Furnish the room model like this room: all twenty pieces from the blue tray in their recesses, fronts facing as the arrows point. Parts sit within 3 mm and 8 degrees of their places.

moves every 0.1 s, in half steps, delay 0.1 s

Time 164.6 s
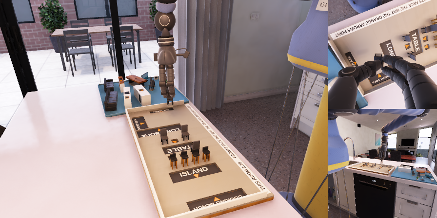C527 R503593463504599487486488402000t500488676i515510677m485510678e522476577

R521498389496480498500e478504407
R519496392498480500500e480508406
R519496390496480500500e484506402
R519504390496480498500e488508400
R519512394496480498500e492514400
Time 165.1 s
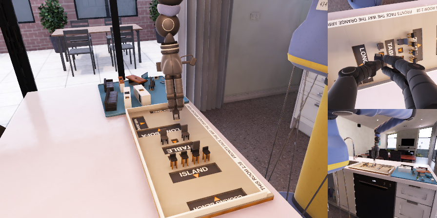C527 R507593433509599486505486401000t500488676i515510677m485510678e516476550

R518524400498480498500
R518538410498480498500
R512550432496482500500e495556438
R509554458496486500500
R506548482498492500500
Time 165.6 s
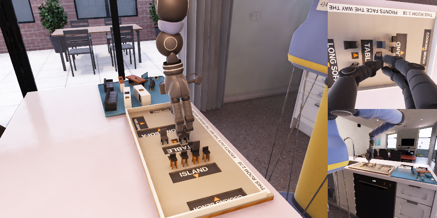C527 R511603410513598486523484404000t500488676i515510677m485510678e514483525

R504532494498496500500
R504516498
R504504500500498502500
hold
R502496498
